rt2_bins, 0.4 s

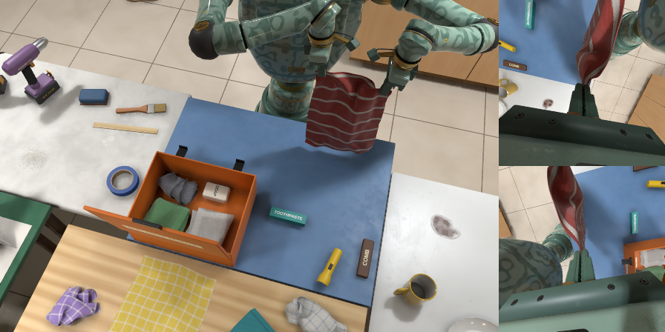R 319 59 405, 2 13 -99, 98 -20 -1, 2. L 356 235 379, -3 -14 -99, -98 20 0, 2. Base. Camera 1149 -86 1368, -47 -4 -88, -5 100 -2

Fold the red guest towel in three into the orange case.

0 128 128 128 128 128 128 255 128 128 128 128 128 128 251 128 128 128
